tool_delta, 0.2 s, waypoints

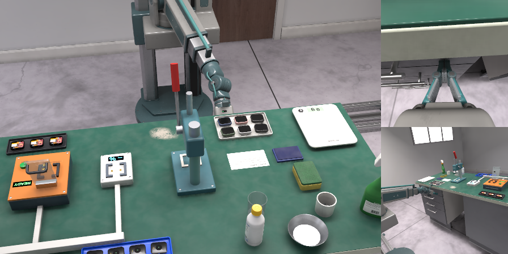R 121 1194 1342, 10 56 -83, -99 0 -12, 0. Base. Camera 1832, -1 64 77, 100 2 0

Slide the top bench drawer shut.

R491497475500499500540 B500500500
